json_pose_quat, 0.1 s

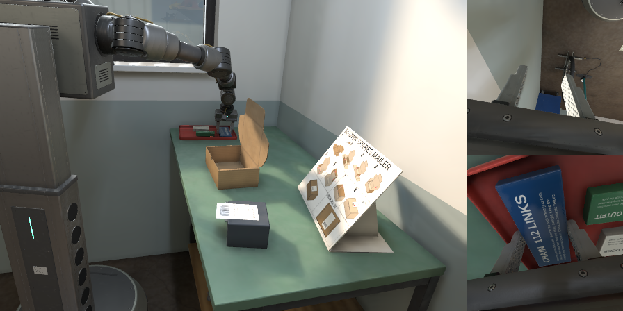R 618 -541 872, 27 5 -96, -19 98 0, 59. L 364 69 1123, 1 42 -91, -98 -16 -8, 50. Base. Camera -993 -642 1407, 92 3 -38, 5 -100 6
{"right": {"position": [0.618, -0.541, 0.872], "rotation": [0.140, -0.095, 0.985, 0.014], "gripper": 0.059}, "left": {"position": [0.364, 0.069, 1.123], "rotation": [0.168, -0.748, 0.627, 0.137], "gripper": 0.050}, "base": [0.000, 0.000, 0.000]}

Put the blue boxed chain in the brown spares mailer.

{"right": {"position": [0.618, -0.542, 0.889], "rotation": [0.140, -0.099, 0.985, 0.015], "gripper": 0.057}, "base": [0.000, 0.000, 0.001]}
